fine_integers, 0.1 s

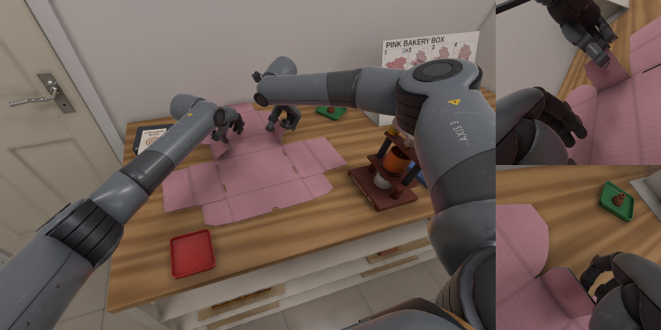R 689 -298 922, -9 31 -95, 31 -89 -33, 27, tips 17 17 108, 27 78 109, 6 43 72, -13 40 67. L 714 -142 923, 20 -12 -97, -49 84 -20, 37, tips 17 -20 124, 26 -73 125, 6 -73 124, -15 -74 121. Base. Head -17 47. Camera 123 -22 1419, 65 -19 -73, -29 -96 0
68895,-29770,92191,-27720,-4643,538,2678,1741,1696,10776,2680,7761,10878,560,4288,7185,-1311,4036,6691,71355,-14169,92345,-7940,28624,-2519,3684,1666,-1990,12384,2591,-7306,12471,560,-7342,12448,-1499,-7384,12113,0,0,0,-2902,8240

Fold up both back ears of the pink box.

68819,-27660,89778,-26819,-4454,868,2617,1672,1654,10719,2677,7435,10889,560,4356,7509,-1313,4035,6701,71921,-16086,90315,-9703,28093,-1769,3486,1752,-2193,12382,2586,-7354,12481,560,-7359,12466,-1534,-7373,12114,-1,0,7,-2885,8243
